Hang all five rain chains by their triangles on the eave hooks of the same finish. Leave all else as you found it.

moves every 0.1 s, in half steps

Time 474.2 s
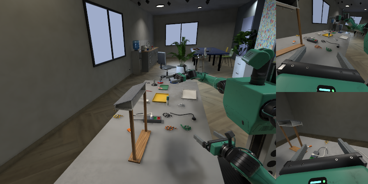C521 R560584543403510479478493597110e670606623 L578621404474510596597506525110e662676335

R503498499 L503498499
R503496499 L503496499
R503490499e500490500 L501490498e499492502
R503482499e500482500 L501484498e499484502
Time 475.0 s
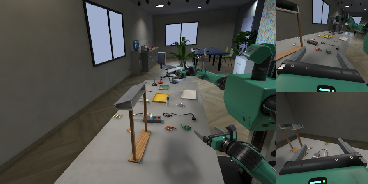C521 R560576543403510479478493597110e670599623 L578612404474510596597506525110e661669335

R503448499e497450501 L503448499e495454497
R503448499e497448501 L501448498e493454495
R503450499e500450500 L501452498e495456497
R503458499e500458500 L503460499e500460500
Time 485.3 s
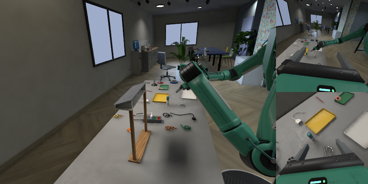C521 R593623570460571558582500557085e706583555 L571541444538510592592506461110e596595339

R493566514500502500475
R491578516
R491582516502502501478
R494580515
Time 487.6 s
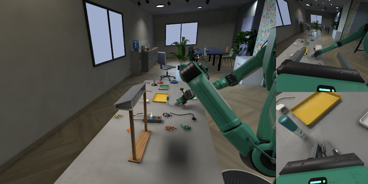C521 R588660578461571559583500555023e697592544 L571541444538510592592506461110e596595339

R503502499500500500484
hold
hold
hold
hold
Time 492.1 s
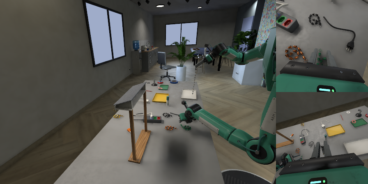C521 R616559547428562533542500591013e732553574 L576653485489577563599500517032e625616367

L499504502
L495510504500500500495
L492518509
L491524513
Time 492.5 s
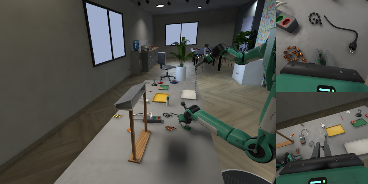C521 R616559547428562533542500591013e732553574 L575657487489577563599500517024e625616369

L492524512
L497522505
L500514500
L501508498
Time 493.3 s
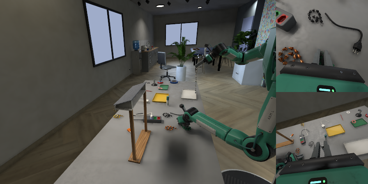C521 R616559547428562533542500591013e732553574 L574661489489577563599500517014e624616371

hold
hold
hold
hold
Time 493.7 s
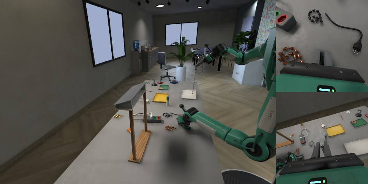C521 R616559547428562533542500591013e732553574 L574661488489577563599500517013e624616371

L499492497
L501484496
L502466489
L504448483
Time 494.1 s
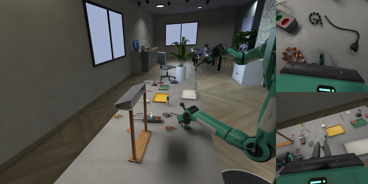C521 R616559547428562533542500591013e732553574 L574656487489577563599500517013e624616370

L504430476
L505414475
L504402476502496501500e496496488
Re497508498 L502396480503492502500e499498497
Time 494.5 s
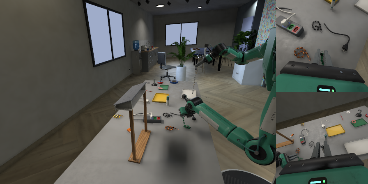C521 R616559547428562533542500591013e732553574 L575637482487576564598500519013e622615366

L501394484504488501500e500502507
L498394489506484502500e498502518
L496392492506482502500e496502527
L492392490508482503500e493502534
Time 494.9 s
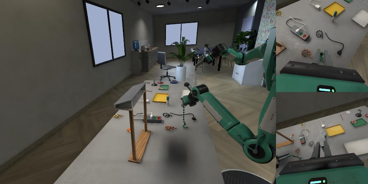C521 R616559547429562533542500591013e732554573 L574614480479573565595500531013e622615368

L489396488508480503500
L484396484508480503500
L477398477508480503500
L469400471508480503500
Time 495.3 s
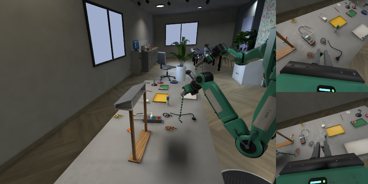C521 R616559547428562533542500591013e732554573 L570592476468569565590500545013e619615376

L463404465507480505500e444482525
L458406462505480503500e409466495
L453410458507480505500e385448467
L451416454507482505500e382436453
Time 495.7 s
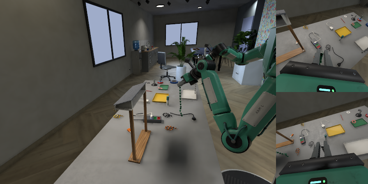C521 R616559547428562533542500591013e732554573 L560572468456565562582501558013e601608375

L456428458505484503500e398436454
L463436465505486503500e416436459
L475454476503490502500e444452469
L485472483502494501500e468470480
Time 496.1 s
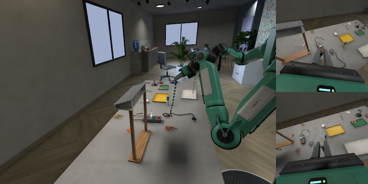C521 R616559547428562533542500591013e732554573 L553560462449562559576500565013e583595367

L494486491502498501500e487488491
Le496496499
hold
hold
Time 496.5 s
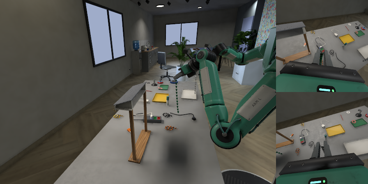C521 R616559547429562533542500591013e732554573 L552559461448561560576500566013e581593365

B499501499
B497504497
B494508495
B491513492
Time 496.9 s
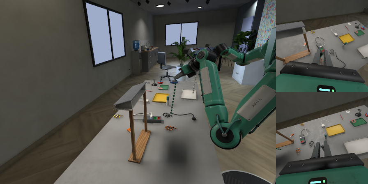C521 R617560546429562533543500590013e733554571 L553559461449562560576500565013e580593364

B487517489
B484521486
B481526484
B479530482
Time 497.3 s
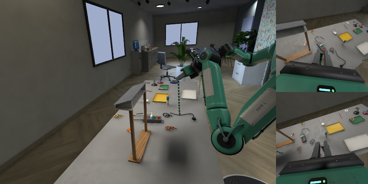C521 R623559536430562537547500588013e739554558 L555559454452562562579500561013e578593358

B476534479
B473537476
B471540474
B469543472
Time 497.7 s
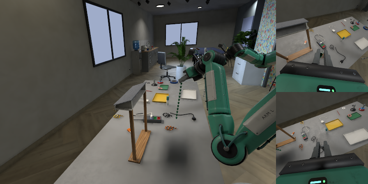C521 R630559523433562541552500585013e748554536 L556559446456562565583500556013e574593347

B466547470
B464550469
B463552468
B462554466
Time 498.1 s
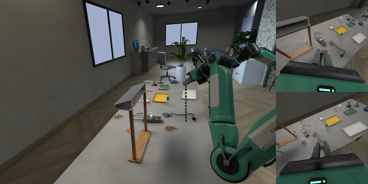C521 R639559503437562547560500580013e757554504 L559559432462561569588500548013e566593332

B461556465
B459558463
B458560462
B457561462
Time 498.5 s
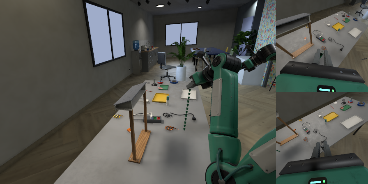C521 R648559475443562555570500572013e765554467 L559559415471562573593500537013e556593317

B457561462
B457561462
B457561462
B458561462
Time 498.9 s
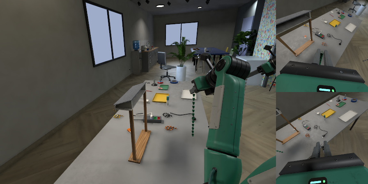C521 R653559448450562561577500563013e768554426 L558559399479562576597500526013e543593301

B458560462
B459559462
B460557464
B460556465
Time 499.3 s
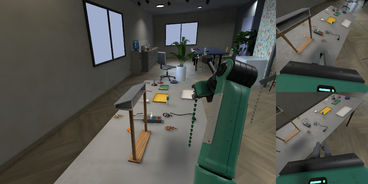C521 R655559425456562565583500555013e766554387 L555559385487561578599500516013e529593289

B462553467
B464551468
B466548469
B468545471
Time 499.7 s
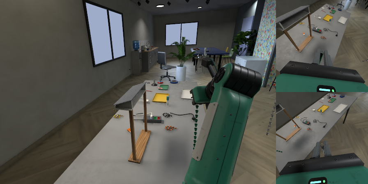C521 R654559399464562570589500546013e762554353 L550559371496561579600500505013e516593278

B470543473
B472539476
B474536478
B477531480
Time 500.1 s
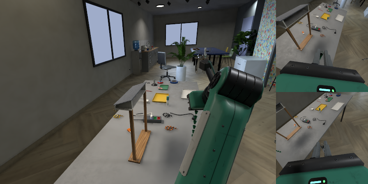C521 R651559382469562572592500539013e755554327 L546559361501561579600500498013e505593271

B479528482
B483523485
B486519487
B489515490
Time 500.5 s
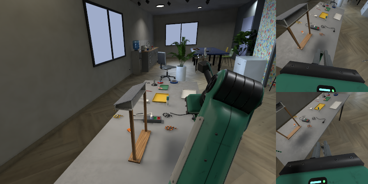C521 R650559372472562574594500535013e751554311 L544559356505561579600500494013e498593268

B492511494
B495507496
hold
B500502499
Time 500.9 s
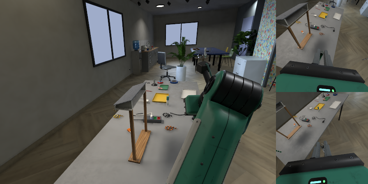C521 R649559369473562574594500534013e749554307 L543559354506561579600500493013e496593266

B500505498
B499509495
B498513494
B497516492
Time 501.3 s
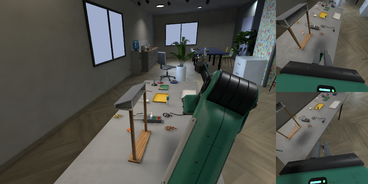C521 R648559369473562574594500533013e747554304 L542559355506562579600500492013e493593267

B497519490
B496523489
B496527487
B495530485
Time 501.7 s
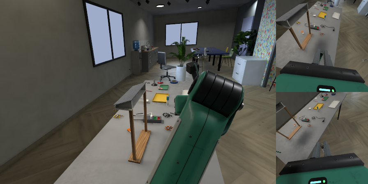C521 R643559364476562575596500530013e740554297 L536559354510562578599500488013e485593268

B495533484
B494536483
B494540481
B494542479
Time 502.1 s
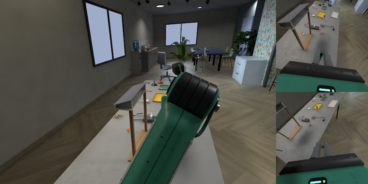C521 R634559357481562576597500524013e729554286 L528559354514562578598500482013e472593270

B494544478
B493548476
B492551475
B492553474
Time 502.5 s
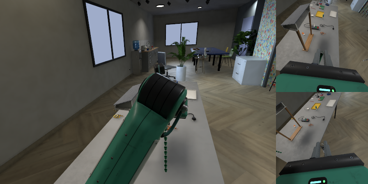C521 R624559350486562577599500517013e713554272 L517559354519562576597500475013e456593275

B492557472
B492558471
B491561470
B491563470
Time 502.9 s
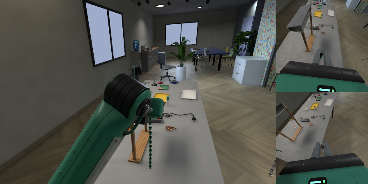C521 R610559342493562578600500508013e693554257 L504559355526562574594500467013e437593282

B491565469
B491566468
B490568467
B490569466
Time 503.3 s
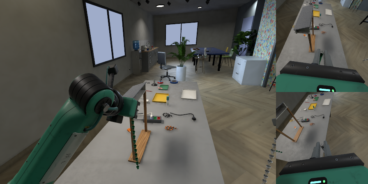C521 R595559335500562579600500500013e667554242 L491559358532562572591500459013e415593292

R499498497 B490571465
B490572465
B490574464
B490574463
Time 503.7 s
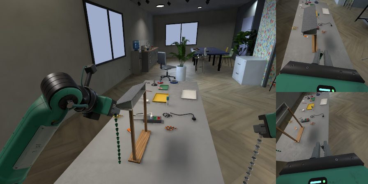C521 R574559328509562578599500488013e638554228 L473559363541561567585500448013e393593305

B490574463
B490575463
B490577463
B490576463
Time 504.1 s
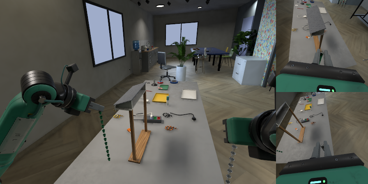C521 R555559324518562577597500477013e607554217 L458559370548561562579500439013e372593321

B490576463
B489576463
B489576463
B490575463
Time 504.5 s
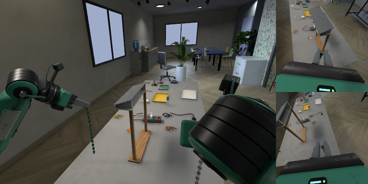C521 R534559322527562574594500466013e574554210 L443559378555561557572500430013e352593339

B490576463
B490574464
B490574463
B490572464
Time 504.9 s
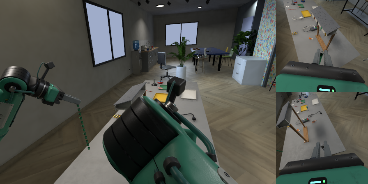C521 R517559322534562571590500457013e542554206 L432559387560561551565500424013e335593359

B490571466
B491569467
B491568466
B491566467
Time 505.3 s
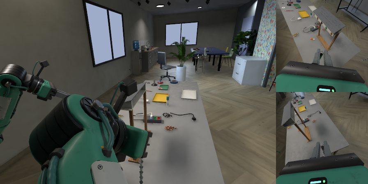C521 R496559324542562567585500447013e511554206 L419559399566561544555500417013e322593380

B491565468
B491563469
B491559471
B491558472
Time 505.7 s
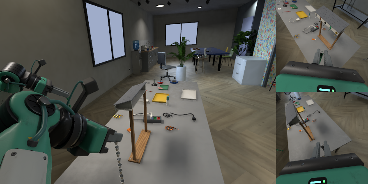C521 R479559328548562563579500439013e483554209 L410559409569561537547500412013e311593399

B492556473
B493553474
B493551475
B493548476
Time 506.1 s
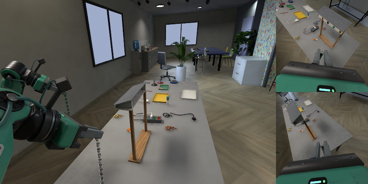C521 R466559332552562559575500433013e460554214 L403559419572562532540500409013e303593417

B493544478
B493542480
B494538481
B495535483
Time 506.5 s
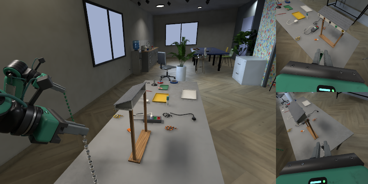C521 R455559336556562555570500429013e442554218 L398559426574561527535500406013e298593431

B495533484
B495530486
B496526487
B496523488
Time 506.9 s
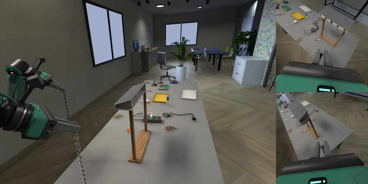C521 R448559339558562553567500426013e429554222 L394559432575561524531500405013e295593442

B497519490
B498516493
B498513494
B498509495
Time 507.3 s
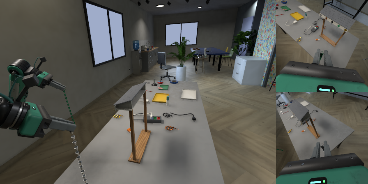C521 R445559341559562552566500424013e422554225 L393559435576562523529500404013e294593447

B499505497
hold
hold
hold
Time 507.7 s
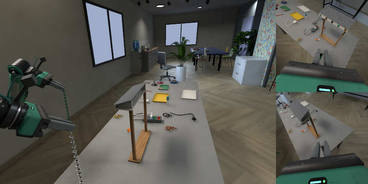C521 R444559341559562552565500424013e421554225 L393559435576561522528500404013e293593448

hold
hold
L507502500501502498500
L522508500501506496500
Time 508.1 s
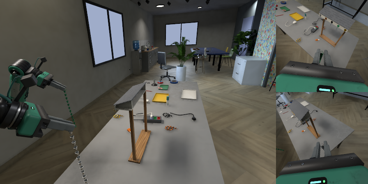C521 R444559341560562552565500424013e421554225 L395560435576561522527500404013e294594448

L542516500502512494500
L560522498501516491500
L580528497501522488500
L590532496503526485500
